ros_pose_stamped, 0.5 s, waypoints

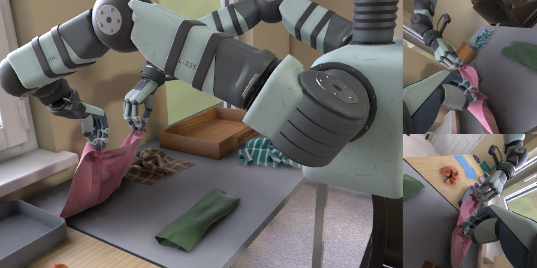R 575 23 934, 2 6 -100, 13 99 6, 0, tips 13 40 101, 18 47 104, 3 49 104, -10 44 102. L 570 172 933, 0 -7 -100, -12 99 -6, 0, tips 14 -39 102, 18 -49 105, 3 -48 104, -11 -45 102. Base. Camera -79 681 1223, 55 -77 -33, -82 -57 -4
right_pose: {position: {x: 0.5751, y: 0.0233, z: 0.9344}, orientation: {x: 0.067, y: 0.997, z: 0.029, w: 0.010}}
right_gripper: {position: 0.0000}
right_thumb: {thumb_x: 0.0128, thumb_y: 0.0399, thumb_z: 0.1009}
right_index: {index_x: 0.0182, index_y: 0.0470, index_z: 0.1045}
right_middle: {middle_x: 0.0029, middle_y: 0.0492, middle_z: 0.1042}
right_ring: {ring_x: -0.0102, ring_y: 0.0442, ring_z: 0.1025}
left_pose: {position: {x: 0.5696, y: 0.1722, z: 0.9333}, orientation: {x: 0.060, y: -0.998, z: 0.032, w: 0.003}}
left_gripper: {position: 0.0000}
left_thumb: {thumb_x: 0.0136, thumb_y: -0.0385, thumb_z: 0.1018}
left_index: {index_x: 0.0184, index_y: -0.0490, index_z: 0.1048}
left_middle: {middle_x: 0.0033, middle_y: -0.0479, middle_z: 0.1043}
left_ring: {ring_x: -0.0107, ring_y: -0.0451, ring_z: 0.1021}
base: {forward: 0.0000, left: 0.0000, turn_left: 0.000}

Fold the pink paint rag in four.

right_pose: {position: {x: 0.5486, y: -0.0041, z: 1.0028}, orientation: {x: 0.039, y: 0.999, z: 0.023, w: 0.010}}
right_thumb: {thumb_x: 0.0151, thumb_y: 0.0517, thumb_z: 0.0952}
right_index: {index_x: 0.0171, index_y: 0.0373, index_z: 0.1005}
right_middle: {middle_x: 0.0037, middle_y: 0.0451, middle_z: 0.1023}
right_ring: {ring_x: -0.0102, ring_y: 0.0441, ring_z: 0.1025}
left_pose: {position: {x: 0.5420, y: 0.1501, z: 1.0022}, orientation: {x: 0.039, y: -0.999, z: 0.030, w: 0.005}}
left_gripper: {position: 0.0003}
left_thumb: {thumb_x: 0.0147, thumb_y: -0.0521, thumb_z: 0.0952}
left_index: {index_x: 0.0171, index_y: -0.0384, index_z: 0.1005}
left_middle: {middle_x: 0.0035, middle_y: -0.0433, middle_z: 0.1023}
left_ring: {ring_x: -0.0107, ring_y: -0.0450, ring_z: 0.1021}
